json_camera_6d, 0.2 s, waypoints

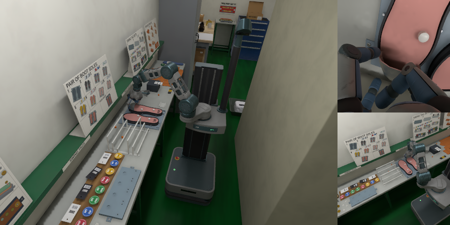R -290 -66 1750, -24 72 66, -61 41 -67, 80, tips 0 -49 157, -24 0 98, 0 50 158, -54 0 158. Base. Camera 1855, 5 -82 -56
{"arm": {"position": [-0.290, -0.066, 1.750], "rotation": [0.753, 0.563, -0.340, -0.613, 0.412, -0.675], "gripper": 0.080, "thumb": [0.000, -0.049, 0.157], "index": [-0.024, 0.000, 0.098], "middle": [0.000, 0.050, 0.158], "ring": [-0.054, 0.000, 0.158]}, "base": [0.000, 0.000, 0.000]}

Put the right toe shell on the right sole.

{"arm": {"position": [-0.290, -0.066, 1.751], "rotation": [0.753, 0.563, -0.340, -0.613, 0.415, -0.672], "gripper": 0.124, "thumb": [0.000, -0.078, 0.155], "index": [-0.024, 0.000, 0.098], "middle": [0.000, 0.069, 0.158], "ring": [-0.053, 0.000, 0.158]}, "base": [0.000, 0.000, 0.000]}
